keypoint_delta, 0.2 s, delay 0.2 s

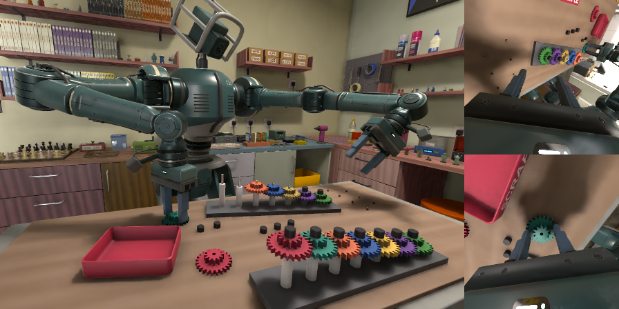R -131 248 494, 1 100 1, -79 0 62, 46. L 357 142 612, -67 74 -9, -74 -67 -8, 60. Base. Camera 278, 0 20 98, 100 -2 0

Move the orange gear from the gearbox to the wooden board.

R510473503 L500500500500500500500500500 B500500500
